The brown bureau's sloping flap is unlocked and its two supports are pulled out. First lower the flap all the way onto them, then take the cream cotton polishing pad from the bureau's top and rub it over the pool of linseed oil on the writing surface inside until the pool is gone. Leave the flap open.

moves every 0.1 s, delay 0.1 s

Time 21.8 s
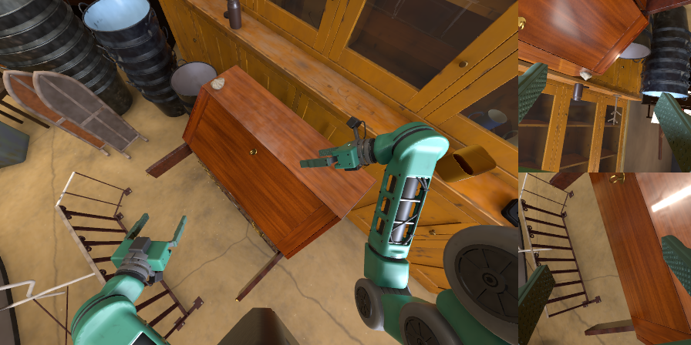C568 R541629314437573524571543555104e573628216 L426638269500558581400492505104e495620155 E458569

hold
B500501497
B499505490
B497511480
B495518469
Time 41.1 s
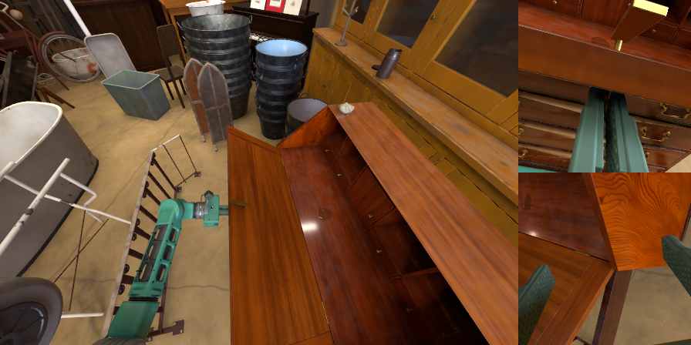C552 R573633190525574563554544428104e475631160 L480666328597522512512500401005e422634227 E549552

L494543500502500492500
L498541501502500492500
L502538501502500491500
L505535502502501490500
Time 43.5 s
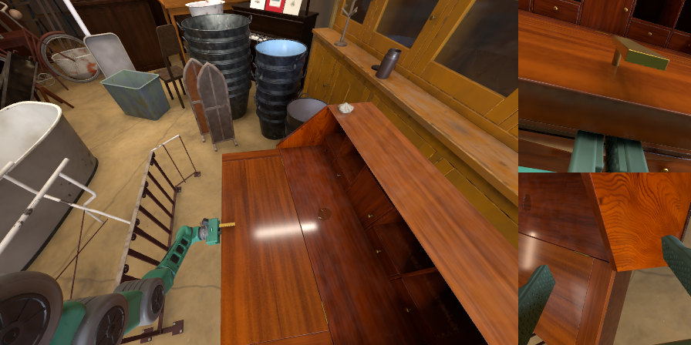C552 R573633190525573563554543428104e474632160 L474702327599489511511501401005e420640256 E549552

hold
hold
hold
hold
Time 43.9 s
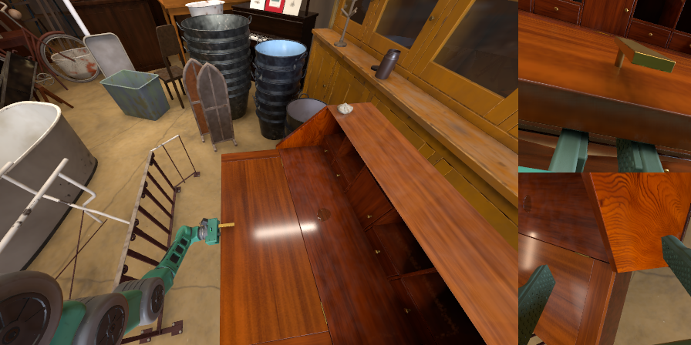C552 R573633190525573563554543428104e474632160 L475702328599489512512501401020e420640256 E549552

L498500500
L491504500
L482507499
L471506499
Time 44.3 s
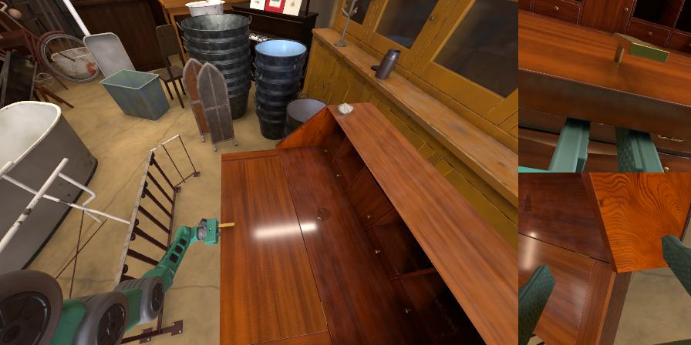C552 R573633190525573563554543428104e474632160 L471703327599489512512501401020e419640258 E549552

L463502501
L455497502499499501500
L453491503498498503500
L462481503496495506500
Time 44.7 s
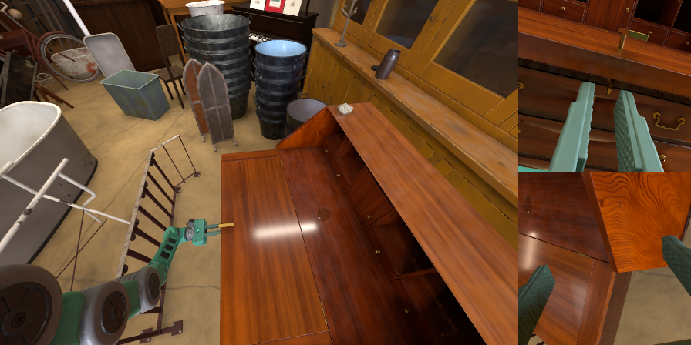C552 R573633190525573563554543428104e474632159 L454702328599491513513500401020e416639260 E549552

L475471504494492508500
L489462504492490509500
L497457506491489510500
L499453510491488511500
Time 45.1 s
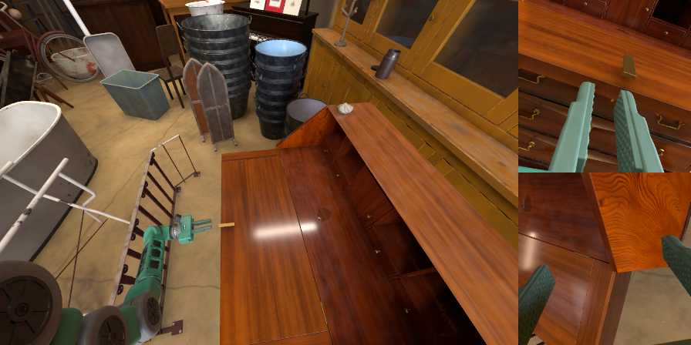C552 R573633190525573563554543428104e474632160 L447687330596508528529491405020e424638241 E549552

L498453513491487512500
L495453518491487512500
L491455523491487511500
L486457530491488511500
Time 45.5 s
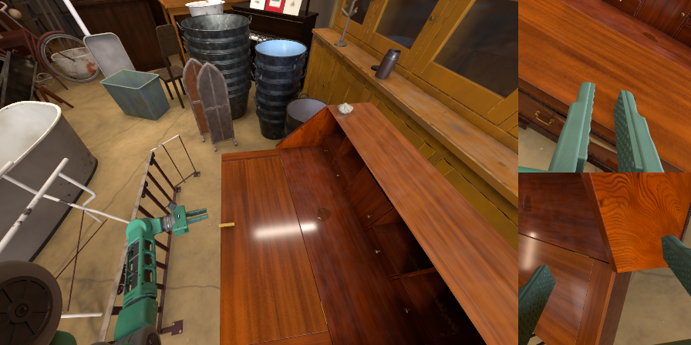C552 R573633190525573563554543428104e474632160 L445671337588526540545486412020e430634228 E549552

L482459535491488511540
L480462539491489511540
L478466541492489510540
L476468542493490509540
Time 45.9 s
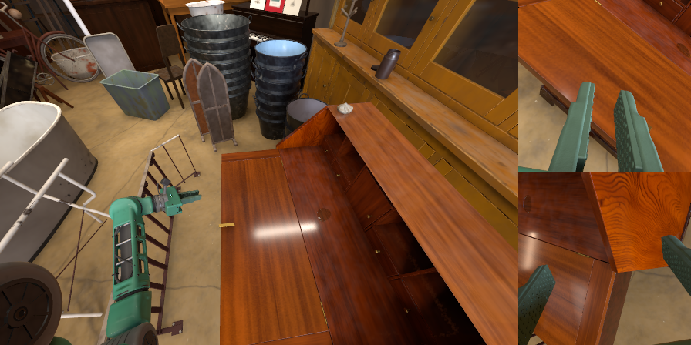C552 R573633190525573563554543428104e474632160 L436654354573546550562484423022e427633234 E549552

L475470542493490509540
L475470543493490509540
L475470542493491509540
L475470542492491510538
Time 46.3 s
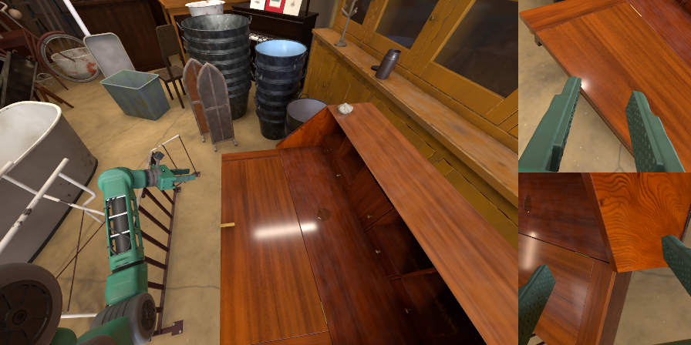C552 R573633190525573563554543428104e474632160 L426642371560560553573485434056e420632250 E549552

L474469543492490510500e483489550
L475469542493490510500e485486550
L474470541493490509500e486482551
L474469541493490510500
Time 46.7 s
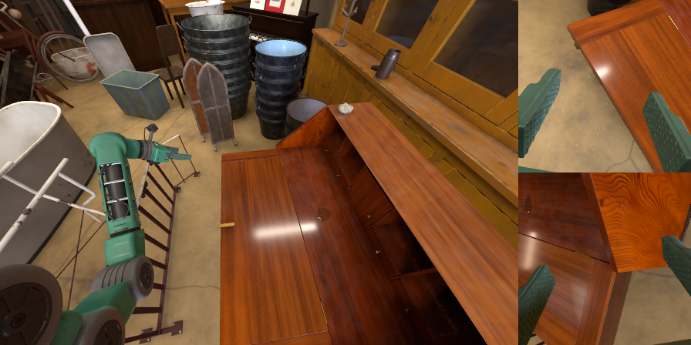C552 R573633190525573563554543428104e475632160 L417630386546571553582488444080e414626271 E549552

L474469541493490510500
L476470539493491509500
L478473536494492508500
L480476532495492508500
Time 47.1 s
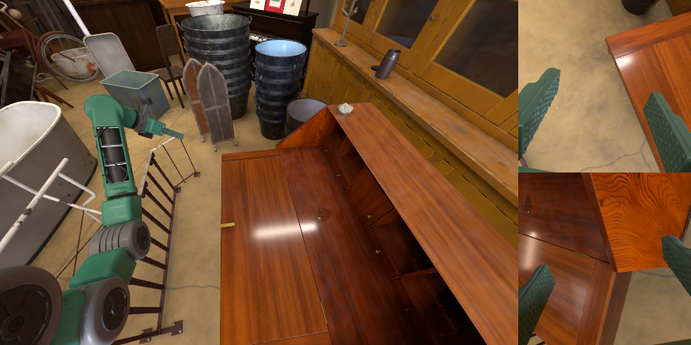C552 R573633190525573563554543428104e475632160 L408618402530581551589494456080e410614290 E549552

L482479528495493507500
L485482523496494506500
L487485519496496505500
L491490513498497503500
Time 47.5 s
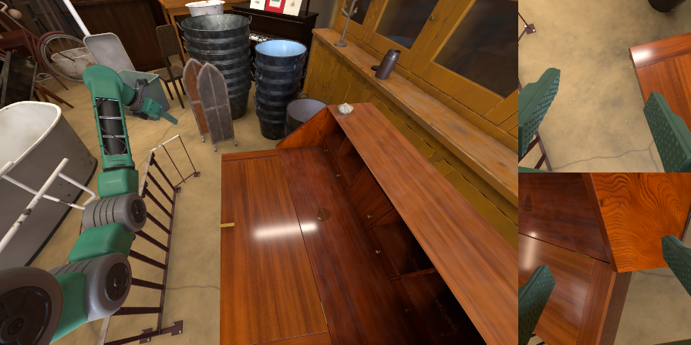C552 R573633190525573563554543428104e474632160 L401610413518586547593500464080e408602302 E549552

hold
hold
hold
hold
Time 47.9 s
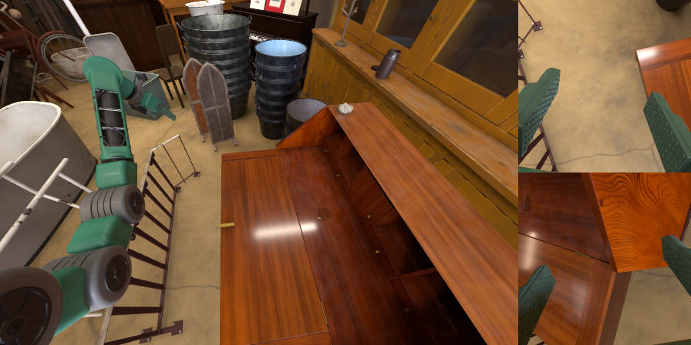C552 R573633190525573563554543428104e474632160 L400609414518586547594500465080e408601303 E549552

L500499501 B501500499
B504501493
B511504481
B519506467
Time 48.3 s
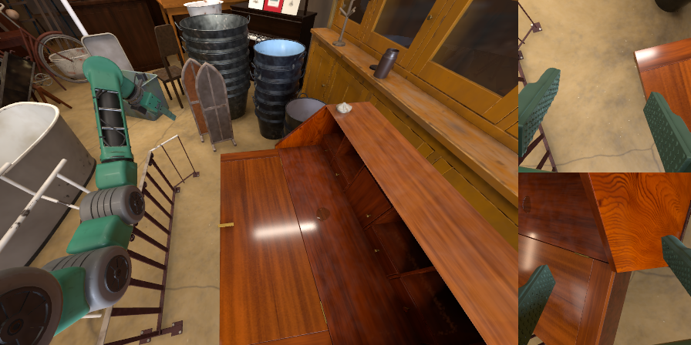C552 R573633190525574563554543428104e475632160 L400609414518586547594500465080e408600303 E549552

B526508455
B533510443
B538512434
B543513426
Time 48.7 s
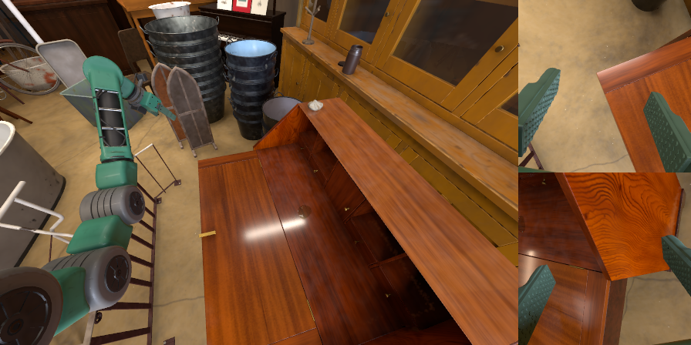C552 R573633190525573563554543428104e475632160 L400609414518586547594500465080e408600303 E549552

B545513422
B547513420
B547512419
B546512421
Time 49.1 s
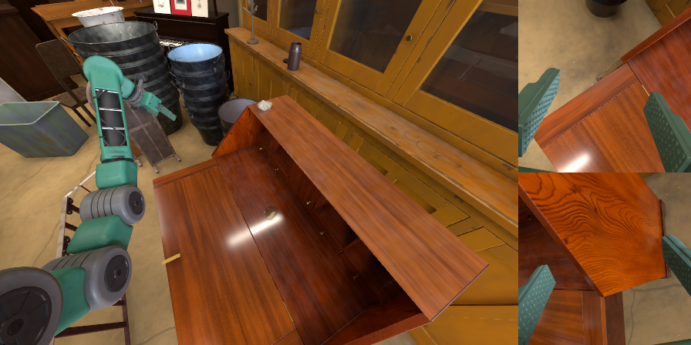C552 R573633190525573563554544428104e474632159 L400609414518586547594500465080e408601303 E549552

B544512424
B539512431
B534510440
B528508452
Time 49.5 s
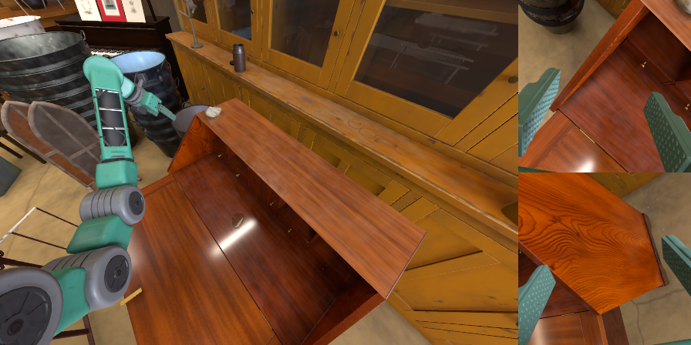C551 R573633191525573563554544428104e474632159 L400609414518586547594500465080e408601303 E549552

B522507462
L500500499500500500500 B514505475
hold
hold
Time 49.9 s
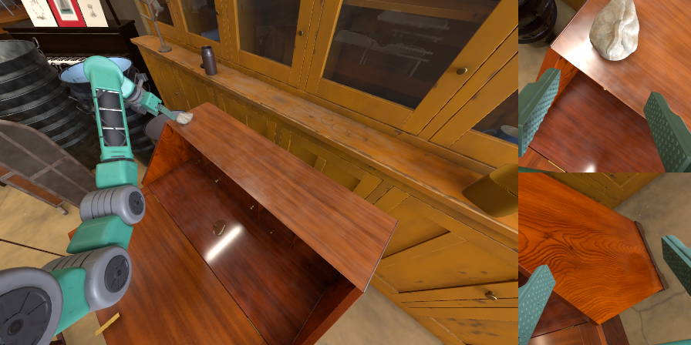C551 R573633191525573563554543428104e474632159 L400609414517586547594500465080e408601303 E549552

hold
hold
hold
hold
